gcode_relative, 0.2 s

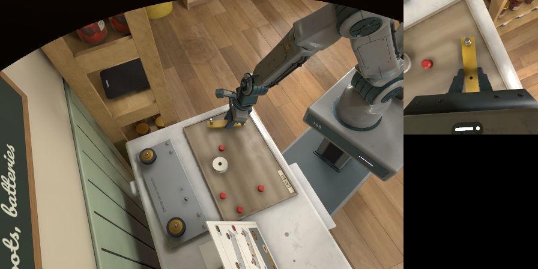R 407 -296 35, 28 -24 -93, -65 -76 1, 28. Base. Camera 799 108 919, -28 -42 -86, -75 66 -8

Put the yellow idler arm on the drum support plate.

G91 G1 X21.7 Y10.9 Z20.2 A-0.3 B-0.2 C-3.5 S1.3
